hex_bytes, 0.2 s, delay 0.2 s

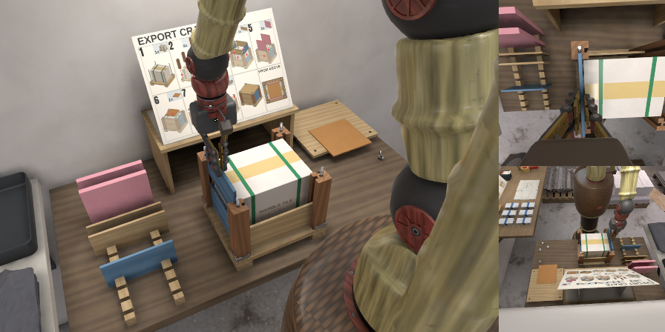R -89 649 729, 1 100 0, 90 -1 43, 7. Base. Camera 917, -2 67 74, 100 3 0

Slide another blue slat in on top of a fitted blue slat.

7F9804857800800800F42800800800
